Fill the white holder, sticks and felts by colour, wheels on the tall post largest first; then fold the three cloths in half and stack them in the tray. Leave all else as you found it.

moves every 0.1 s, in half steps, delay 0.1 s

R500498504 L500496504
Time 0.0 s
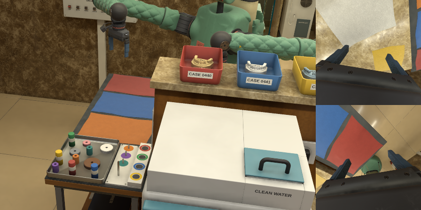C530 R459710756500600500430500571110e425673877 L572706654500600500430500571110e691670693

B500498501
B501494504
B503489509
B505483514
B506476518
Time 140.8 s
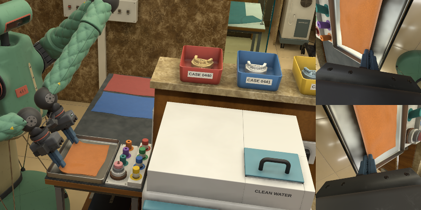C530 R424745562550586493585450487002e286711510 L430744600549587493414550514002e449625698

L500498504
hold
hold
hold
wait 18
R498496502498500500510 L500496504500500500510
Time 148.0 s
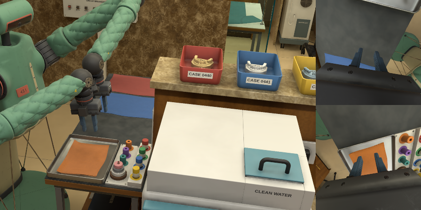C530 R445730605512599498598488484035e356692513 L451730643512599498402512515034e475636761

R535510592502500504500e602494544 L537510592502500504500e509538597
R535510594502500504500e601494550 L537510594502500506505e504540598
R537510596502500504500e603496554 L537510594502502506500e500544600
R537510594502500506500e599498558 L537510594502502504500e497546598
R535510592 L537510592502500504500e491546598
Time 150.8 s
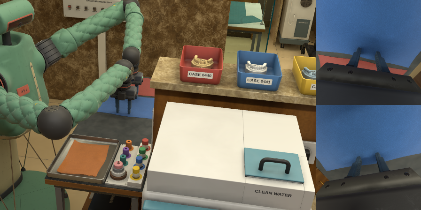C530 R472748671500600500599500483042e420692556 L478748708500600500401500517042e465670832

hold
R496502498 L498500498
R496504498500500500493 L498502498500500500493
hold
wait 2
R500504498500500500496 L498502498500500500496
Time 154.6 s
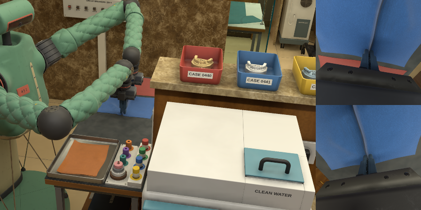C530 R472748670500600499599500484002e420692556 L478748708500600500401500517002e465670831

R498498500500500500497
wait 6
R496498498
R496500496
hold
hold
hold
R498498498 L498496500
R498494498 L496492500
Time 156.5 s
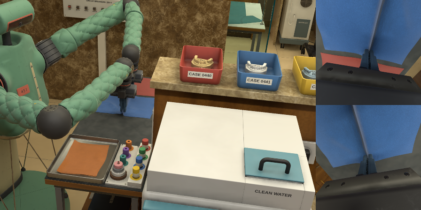C530 R472745670500600500599500484002e420691556 L478744708500600500401500516002e465669832

R498458498 L496458500e496486498
R496454498 L498454500e494482498
R496454498 L498454498
R498452498 L498452498
R498454500e498480502 L498452500
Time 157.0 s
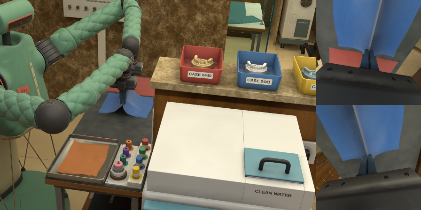C530 R472735670500600500599500484002e419686556 L477735708500600500401500515002e463665832

R498454500e498478504 L498454500
R496452500 L498454500
R498452498 L498452500
R498452498 L498452500
R496454496 L496452498e496484494
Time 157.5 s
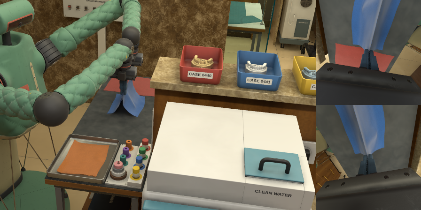C530 R472723670500600500599500484002e418679557 L478723708500600500401500515002e461662832

R496454496 L496454496e496480492
R496452494 L496452494
R497454490 L496456492
R495458486 L495456488
R493460482e488488491 L493458482
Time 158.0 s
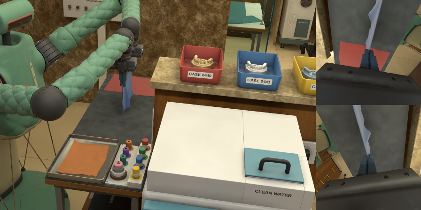C530 R472711668500600500599500484002e416674557 L477711707500600500401500515002e459657831

R492464471e483490485 L492466471
R490472459e477498475 L490474461
R489482445e472510464 L489482447
R487490437e468516458 L487488437e523468439
R488496429500500500500e462518456 L488494431e526470431
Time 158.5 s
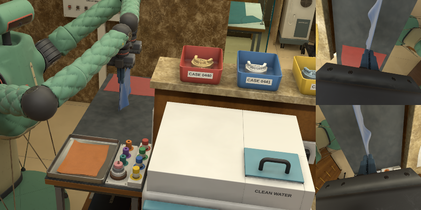C530 R470704659500600500599500484002e410671552 L475704697500600500401500516002e461650823

R486498427e461518454 L488498427e526474427
R486498427e458520456 L486500427e528476425
R486496427e458522456 L486498427e526478423
R486496425e456522457 L486496427e526480423
R484498425e454522457 L486498425e525482419
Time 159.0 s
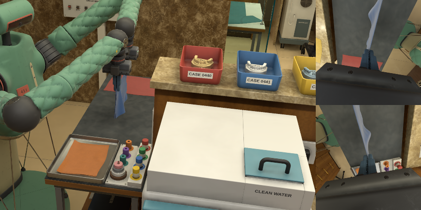C530 R467704642500600500599500485002e398675540 L473704680500600500401500515002e466642806

R486498425e454522459 L486498425e523482419
R486498425e454522461 L486498427e521486419
R486496425e456522463 L486498427e519488419
R486496427e456522467 L486498427e517490419
R488496427e456520469 L488498427e515492419
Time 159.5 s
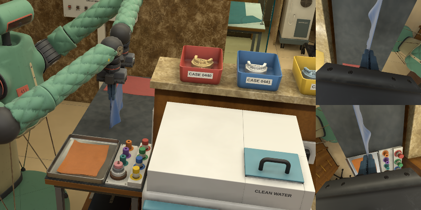C530 R464704620500600500599500485002e385679529 L469704658500600500401500516002e470636786

R488498429e456520471 L488498429e514496421
R486496427e456520471 L486498429e513496419
R486496427e455520473 L486498429e513498419
R486496427e457520476 L488498427e511500418
R488498429e451502479 L488500429e509502418
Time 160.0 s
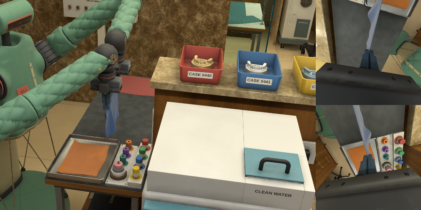C530 R461704603500600501599500485002e371683521 L467704641500600501401500516002e471632766

R488498431e447488483 L490500431e506504420
R488494431e451494483 L488498431e504506420
R488496429e459512484 L488496431e502506420
R488498429e463520484 L488498429e501508418
R488498429e465520484 L490498429e501510418
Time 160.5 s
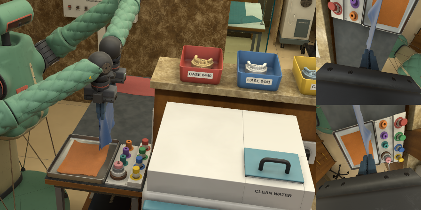C530 R458704582500600500599500485002e357682516 L463704620500600500401500515002e471631747

R488496429e465518486 L490498429e499512418
R488496435e469516488 L490496435e496514424
R489496437e472516490 L487498439e496516426
R491496449e480514493 L491498449e497516438
R492496456e482512493 L494498458e497514444
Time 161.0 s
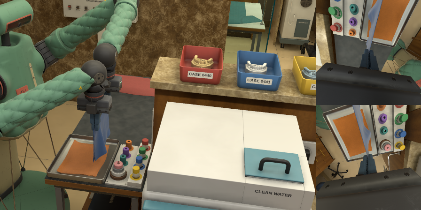C530 R455704564500600500599500485002e347686512 L460704602500600501401500516002e469632729

R494496470 L496498470
R495496480 L497498482
R497496490 L499498490
R498496494 L498498496
R498496498
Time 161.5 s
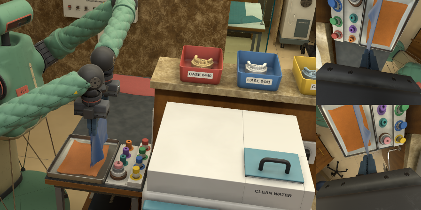C530 R454704557500600500599500485002e343687511 L459704595500600500401500515002e467633721

hold
hold
L500496504
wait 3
R500500502 L500500504
R502504502 L502504504
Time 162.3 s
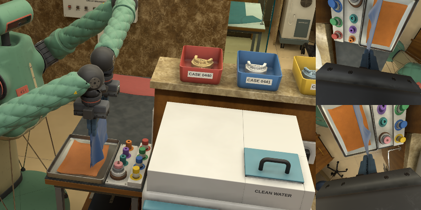C530 R454704557500600500599500484002e343687511 L460704595500600500401500515002e467633721

R504510504 L504512504
R508516504 L508516504500498500500
R508520504500498500500 L508520504
R508520504 L508520504e509518486
R504518504500500498500 L504520504e507514486
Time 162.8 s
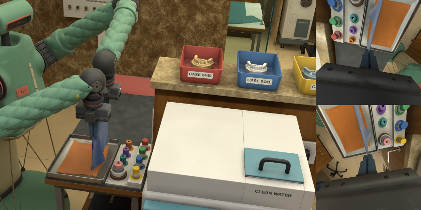C530 R455708557500600500599500485002e344689511 L461707595500600500401500515002e469635721

R500516504498500496500 L500518504498500498500
R492514504498500494500 L492516504498500496500
R486514505498500494500 L486514505498500494500
R480514505498500494500 L480514507498500492500
R478514507498500492500 L476514507499500490500
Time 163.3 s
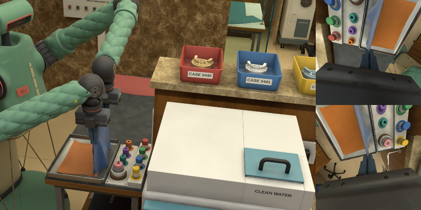C530 R455713557503600500599497485002e341691510 L460713595503600499401503515002e469635720

R474514507499500488500 L474514507499500490500
R472514506499500488500 L472514506499500488500e483488481
R470512506499500488500 L472514506499500486500e479484481
R470512506499500488500 L470514506497500486500e481486479
R472514506497500486500 L471516508497500488500e483490479
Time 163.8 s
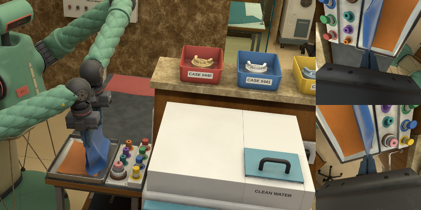C530 R448718558512599498598487485002e331695508 L454718596513599498402513515002e464630719

R471518508497500486500 L471518508499500488500
R471520508499500486500 L471520508499500486500
R470520506499500486500e450516497 L470518506499500486500
R470520506499500488500 L470520506497500486500
R472520506497500488500 L470520506497500488500
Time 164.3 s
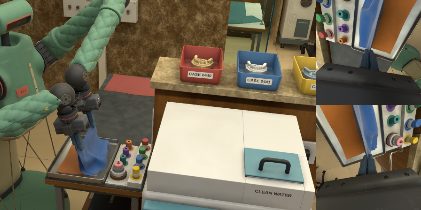C530 R441724560525597496596475485002e318699507 L446723597524597496404525514002e458625716

R474522507497500488500 L472522506497500488500
R474522507499500486500 L476522507499500488500
R476522507499500486500 L476524507499500486500e472490462
R476524505499500486500 L476524507499500486500e470488460
R476524507499500488500 L476524507499500488500e472492462
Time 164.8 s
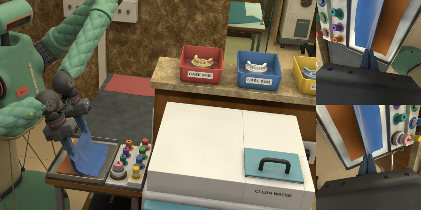C530 R434730561536593495592464486002e305704507 L440730598536593494408536514002e452620710

R478524507499500488500 L478524507499500488500
R480524505497500490500 L480524507499500488500
R480522505499500490500 L480522505497500490500
R482522505498500492500 L482522505498500492500
R484518505498500494500 L484520505498500494500
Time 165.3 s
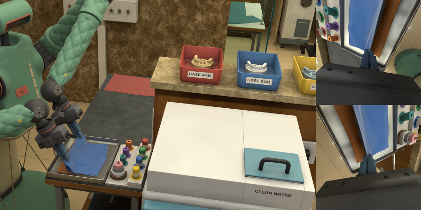C530 R428737561545589493588454486002e294708508 L434737599545589493412546513002e444617703

R484518505498500494500 L486518505498500494500
R484516505 L486516505
R488512503500500496500 L488512505500500496500
R494506502 L492508504
R496502504
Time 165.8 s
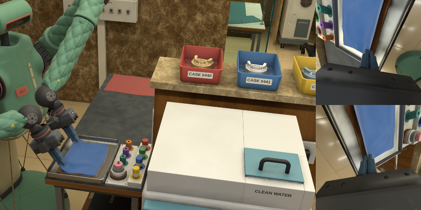C530 R424742562549587493586450487002e287710509 L430742600549587492414550513002e441617698

hold
hold
R500496502 L498498502
hold
hold
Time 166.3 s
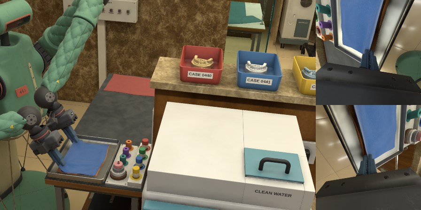C530 R424743562549587493586450487002e286710510 L430743600549587492414550513002e440617697

R500496504 L500496506
R502496506
Le497504490
L500498504
R498496502
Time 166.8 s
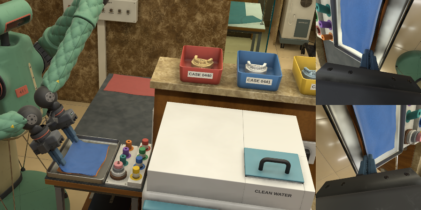C530 R425743562549587493586450487002e287710509 L430743600549587492414550513002e440617697

hold
hold
R500496502498500500510 L500496502500500500510
R500496502498500500506 L498496502500500500506
hold
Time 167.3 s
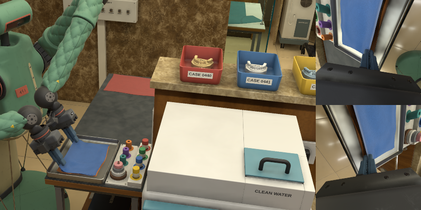C530 R424743562549587493586450487002e287710509 L430743600549587492414550513002e440617697

hold
hold
hold
R498496502500500500506 L500498504500500500506
hold
L500496502
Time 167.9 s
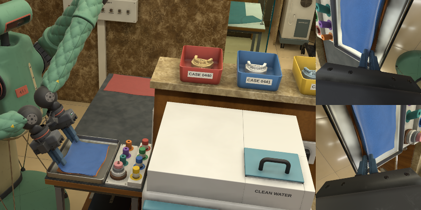C530 R424743562549587492586450487007e287710509 L430743600549587493414550513007e440617697

R500496504
R500496504500500500503 L498496502498500500503
hold
hold
R498496502
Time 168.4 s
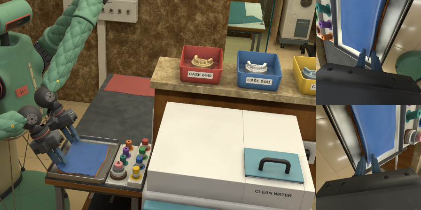C530 R424743562549587493586450487016e287710509 L430743600549587492414550513016e440617698

R498494502 L498494504
R494488504 L494490504
R490484505 L490484503
R486480505 L486480503
R486478505500500500503 L486478505500500500503
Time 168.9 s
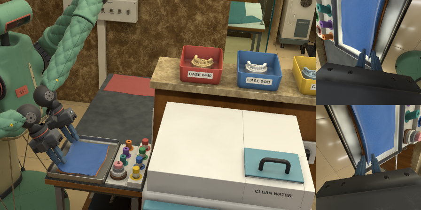C530 R424742562549587493586450487016e286710510 L429742600549587492414550513016e439616698

R486476503 L486478505
R486476503500500500504 L486478505500500500504
R488476505500500502500 L488478505502500502500
R492476508500500506500 L492476508502500506500e510502507
R497474512501500512500 L497474510501500512500e523508519
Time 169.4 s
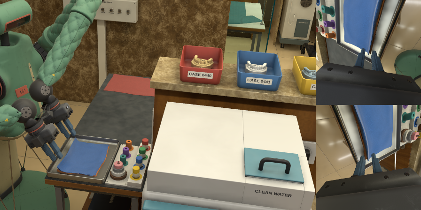C530 R420736563549587493586450487020e284709510 L425736601549587492414549513020e438614700

R501474514503500516500 L501474514501500516500
R503478514503500516500 L503478512501500516500
R503480510501500512503 L503482510501500512503
R500486506500500508500 L500488506502500506500
hold
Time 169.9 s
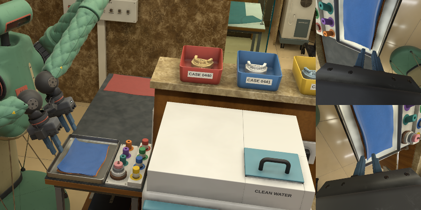C530 R420731566538592494591461486020e293707508 L426731603538592494409539514022e445616708

hold
hold
hold
hold
hold
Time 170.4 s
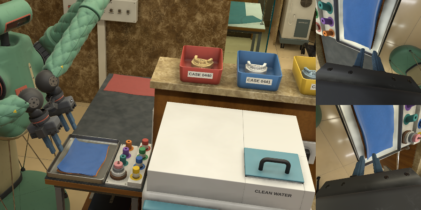C530 R420730566537593494592463486023e294706508 L426730603537593494408538514023e446616709

hold
R503498512 L503496512500500502500
R511496527502500502503e526492495 L511496527500500504503
R523496547502500506500e558480493 L521496547502500508500
R531494562501500510500 L531496562501500510500
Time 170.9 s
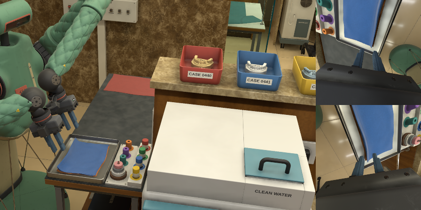C530 R421730568536593495592463486026e297705508 L427730606536593494408537514026e447616712

R536496572501498510500 L536496572501500510500e542516568
R538494576501500510503 L538496576501500510503e538514572
R536494578501500512500 L534494576501500510500e540518578
R536494578501500512500 L536494576501500512500e543526583
R538494578501500510500 L538494578503500512500e541528584
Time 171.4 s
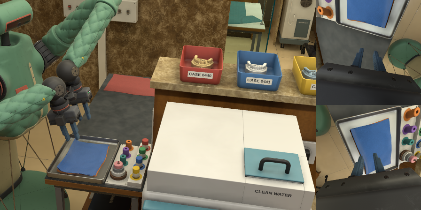C530 R431730587526596496595473486029e322698507 L437730625526596495405527514029e457618732

R538494578501500510503 L538494578503500510503e537530584
R536496578501500512500 L536496578501500510500e533532586
R536496578501500512500 L536496578501500510500e531534588
R536496580502500508500 L536496580501500510500e525534588
R535498584502500508500 L535498584502500508500e521536591
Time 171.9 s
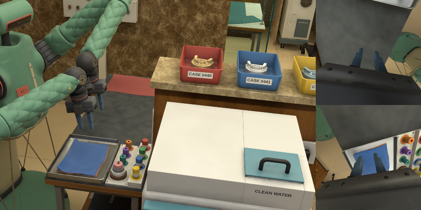C530 R442729607516599497597483485032e351691512 L447729645517599497403517515032e465624757

R533502592502500506500 L533502592502500506500e515536597
R531502596502500504503 L531504596502500506503e508536601
R529504598502500504500 L529506598e504540602
R528506600502500504504 L530506600502500504504e500544606
R528506600 L531506598e496546606
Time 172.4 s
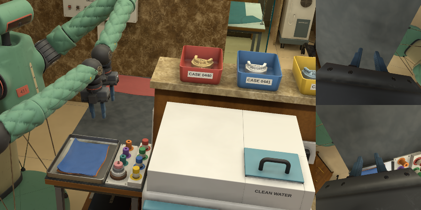C530 R450730631511599498598489485036e378686523 L456731669511599498402511515036e467632785

R529506598500500502500 L529506598502500504500e490548606
R530506600500500504500 L529506598e486552607
R529506598502502504500 L529506598502500504500e482556603
R529506598 L529504598e476560603
R527506596502500502503 L529506596502500502503
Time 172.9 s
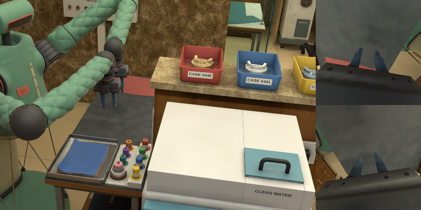C530 R458732655508600499598492484036e403683541 L463733692508600498402508516036e463645815

R527506596502500504500 L529506596502500502500e480594603
R529506594502500504504 L529506596502500504504e476600599
R529506596 L529506596502500504500e465588590
R529506598502500502500 L529504596502500504500e459588586
R527504596 L529504596
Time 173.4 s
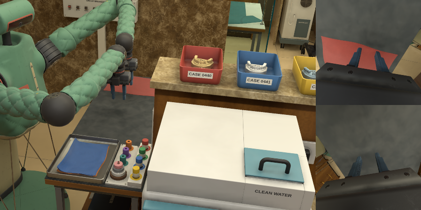C530 R467735683505600499599495484040e422682562 L472735721504600499401504516040e454667843

R529506596502500502500e559506593 L531506598502500502500
R529506596500500502500e555508593 L529506596502500502500
R529506596500500504503e551508595 L527506594502500504503
R525508590e545512591 L527508590
R524512579502502502500e538516580 L524512579502500502500
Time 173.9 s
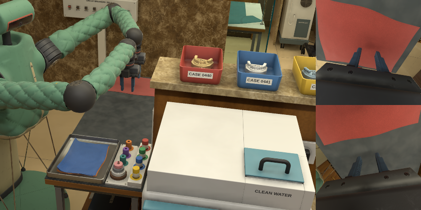C530 R475737708501600499599499484043e436682585 L481738746501600499401501516043e439689863

R518518563 L519518561e468558528
R515526549 L515524549e475552521
R510528535 L510528535
R507526524 L507524526
R501520514 L503518514
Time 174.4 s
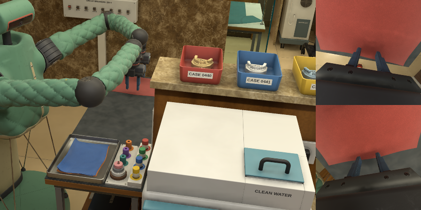C530 R479743722500600500599500483043e443685600 L485743760500600500401500516043e430704871

R500514504 L500514506
R500510500 L498510498
R498508500 L498508498
R498504500
L498500500
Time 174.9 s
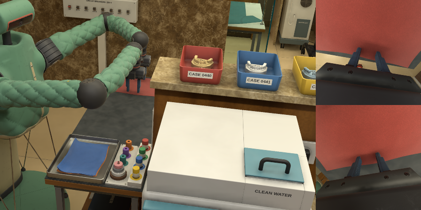C530 R480748724500600500599500483043e444688602 L486748762500600500401500516043e428706872

R498498498
R498498498500500500497 L498496498500500500497
L498496498500500500496
hold
L496498500500502500503
hold
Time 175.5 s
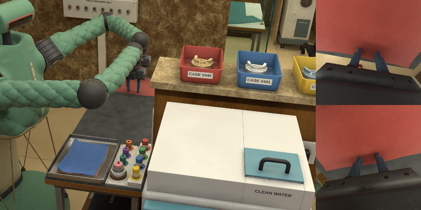C530 R480748724500600500599500483040e444688602 L486748762500600500401500516039e428706872

L498496500500500500500
R496498500500500500503
hold
hold
hold
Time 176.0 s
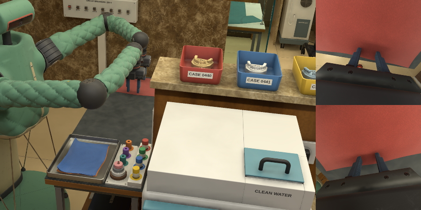C530 R480748724500600500599500483042e444688602 L486748762500600500401500517042e428707872

R498498498500500500497 L496496496
hold
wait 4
R498500500 L498498498
R498502500500500498496 L498500498500500500493
hold
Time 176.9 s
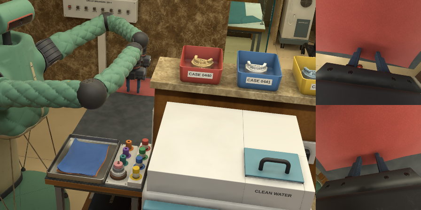C530 R480748724500600500599500483040e444688602 L486748761500600500401500517042e428706872

L496500500
hold
R498502498500500500494 L498500500500500500497
hold
hold
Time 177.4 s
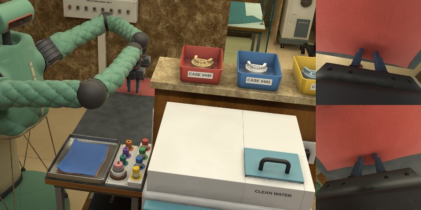C530 R480748724500600500599500483031e444688602 L486748761500600500401500517033e428706872

R498502498500500500496 L498500498500500500493
hold
hold
R498502500500500498493 L498500500500500500496
hold
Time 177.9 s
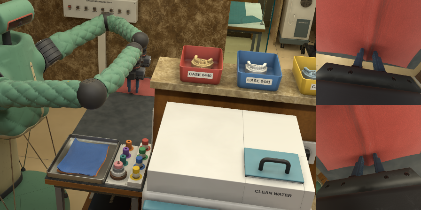C530 R480748724500600500599500483028e445688602 L486748761500600500401500516026e429706872

hold
R498502500500500500496 L496500500500500500495
hold
hold
R498502498502500500494 L498500498500500500494
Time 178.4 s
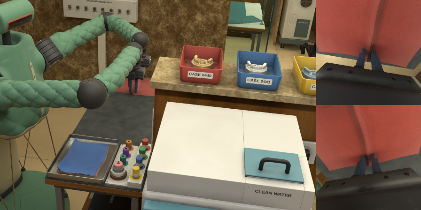C530 R480748724500600500599500483018e445688603 L486748761500600500401500516018e428706872

hold
hold
R498502498500500498497 L496500500500500500497
R498502500500500498497
hold
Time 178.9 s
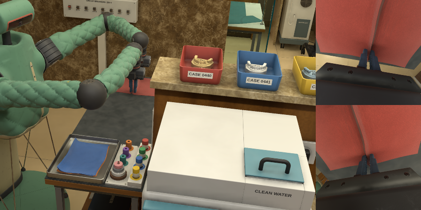C530 R480748724500600501599500483010e444688602 L486748761500600500401500516009e428706872

R498502498500500500496 L498500500500500500497
hold
R498502498500500500497 L498500498500500500497
hold
hold
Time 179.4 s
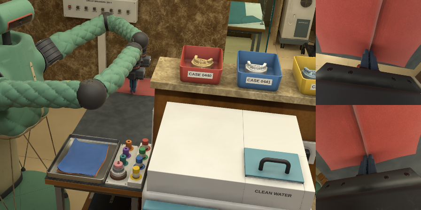C530 R480748724500600500599500483002e444688602 L486748761500600500401500516002e428706872

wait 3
R498500498 L496498500
R498496498 L496494500
R500490498500498500500 L496488500
R500482498 L496480500500498500500
R498472500500498500500 L496470498
